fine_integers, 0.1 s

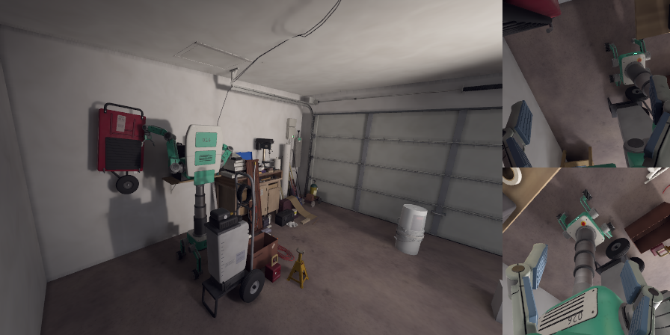R 301 -277 332, -7 8 -99, -78 -62 0, 82. L 480 399 481, 0 0 -100, 0 -100 0, 116. Base. Camera -1967 1044 711, 71 -68 -20, -69 -73 4
30066,-27664,33214,-27856,13438,1462,8157,48034,39878,48076,-31396,-4,38,11600,0,0,0

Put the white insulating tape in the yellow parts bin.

30086,-27469,33247,-27872,13446,1451,8157,48056,40099,48004,-31412,-4,35,11600,-7,42,-4
